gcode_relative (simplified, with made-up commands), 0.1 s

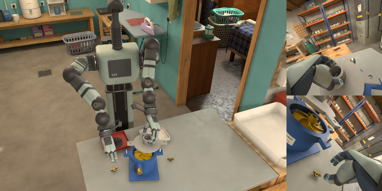R 671 -108 94, 8 3 -100, 99 12 8, 34, tips 13 16 104, 20 63 105, 5 63 105, -8 34 55. L 680 63 197, 28 -41 -87, -89 -46 -6, 36, tips 13 -15 104, 20 -63 105, 5 -64 105, -8 -36 46. Base. Camera 1525 -115 1043, -81 15 -57, 19 98 -1

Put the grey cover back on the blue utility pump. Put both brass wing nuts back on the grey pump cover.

T1 G91 G1 X-0.6 Y0.2 Z-12.8 A-0.5 B0.1 C0.7 S34.1
T2 G91 G1 X4.2 Y-8.4 Z-3.5 A0.7 B0.9 C-0.2 S20.1
